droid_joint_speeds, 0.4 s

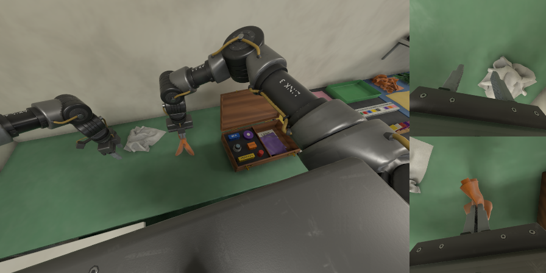R joints 95 0 -117 84 -63 8 -3, 524 -29 144, 0 1 -100, -4 -100 -1, 3. L joints 87 34 -111 87 -67 -1 53, 550 290 106, 0 0 -100, 100 -1 0, 58. Torso joints 822. Base. Camera 119 -21 706, 54 -17 -83, -29 -96 0

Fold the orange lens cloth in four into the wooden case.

[0.24, 0.15, 0.09, 0.42, -0.08, 0.07, 0.20, 0.95, 0.00, 0.00, 0.00, -0.01, 0.00, 0.00, 0.00, 0.47, 0.002, 0.000, 0.000, 0.000]
